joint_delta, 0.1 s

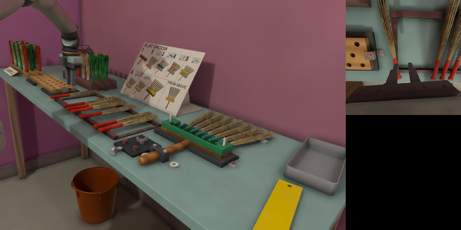R joints -66 55 18 63 -14 67 39, 201 639 84, -3 -4 -100, 70 -72 0, 25. Torso joints 534. Camera 513 -521 373, 13 93 -34, 99 -11 8

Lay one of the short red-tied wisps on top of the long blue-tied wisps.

R477534506457488512471500
